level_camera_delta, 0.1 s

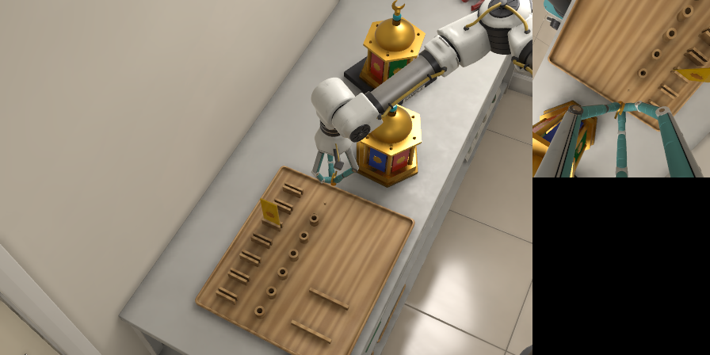R 57 1325 872, 0 100 0, -91 0 42, 1, tips 0 -9 199, 5 4 198, -4 4 199. Base. Camera 2274, -7 83 55, 100 8 0

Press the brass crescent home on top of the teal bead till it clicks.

R535448528499489499501t500512496i490492495m512488493 B500500500
